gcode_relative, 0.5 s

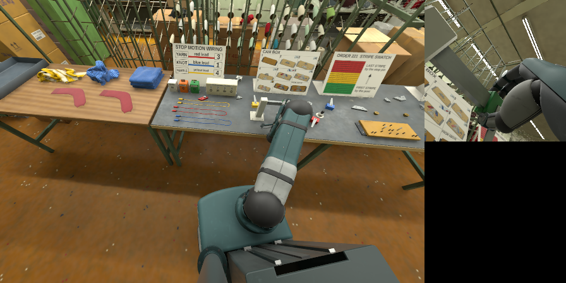R 627 -399 136, 81 -56 -18, 11 -14 98, 34, tips 16 22 124, 21 71 125, 4 72 125. Base. Camera 10 162 758, 55 -9 -83, -16 -99 0

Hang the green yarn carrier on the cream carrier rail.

G91 G1 X0.0 Y0.0 Z0.0 A0.0 B0.0 C0.0 S42.4
M100 (thumb) -0.9 -21.3 4.2
M100 (index) 0.2 15.6 3.0
M100 (middle) 0.2 10.3 1.9
